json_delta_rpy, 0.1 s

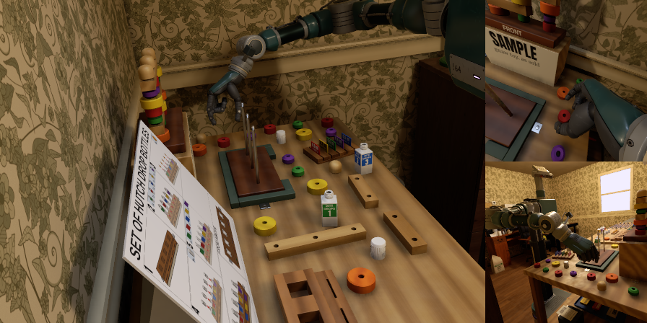R 626 -310 86, 0 40 -92, 100 0 0, 35, tips 15 13 124, 15 81 126, 6 44 74, -10 40 66, -22 40 60. Base. Camera 712 920 572, -9 -89 -45, -98 15 -10

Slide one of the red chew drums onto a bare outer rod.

{"arm": {"position": {"x": 2.7, "y": -3.2, "z": -7.0}, "rotation": {"roll": 0.2, "pitch": -0.2, "yaw": -0.1}}}
